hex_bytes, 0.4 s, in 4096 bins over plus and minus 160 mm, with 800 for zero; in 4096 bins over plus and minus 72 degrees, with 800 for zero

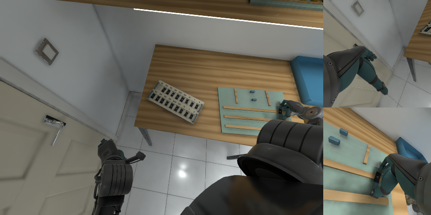R 718 743 302, 0 100 0, 35 0 94, 27, tips 16 18 107, 16 76 108, 7 43 74, -10 40 66. L -181 577 54, 0 100 0, 71 0 -71, 96, tips 15 12 123, 21 -106 124, 4 -106 125, -13 -107 122. Base. Head -45 66. Camera 756, 0 91 41, 100 0 0

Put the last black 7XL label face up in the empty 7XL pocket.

800800800800800800D128008008007FF7C2800800800800800800800800800800800800800000800800800800800800800800800800800800800800800800800
